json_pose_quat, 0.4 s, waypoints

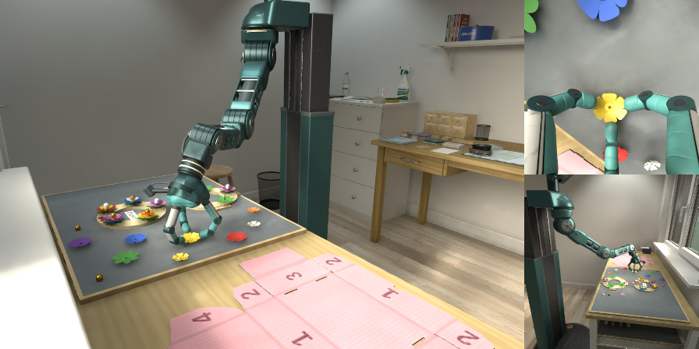R 472 462 19, 0 0 -100, -83 -56 0, 42, tips 0 -32 138, 24 14 136, -24 14 137. Base. Camera 660 1282 416, -40 -87 -28, -91 42 0
{"arm": {"position": [0.472, 0.462, 0.019], "rotation": [0.001, 0.882, -0.471, -0.001], "gripper": 0.042, "thumb": [0.000, -0.032, 0.138], "index": [0.024, 0.014, 0.136], "middle": [-0.024, 0.014, 0.137]}, "base": [0.000, 0.000, 0.000]}

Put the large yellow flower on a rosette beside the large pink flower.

{"arm": {"position": [0.447, 0.430, 0.048], "rotation": [0.001, 0.864, -0.504, 0.000], "gripper": 0.040, "thumb": [0.000, -0.031, 0.136], "index": [0.024, 0.013, 0.136], "middle": [-0.022, 0.013, 0.136]}}
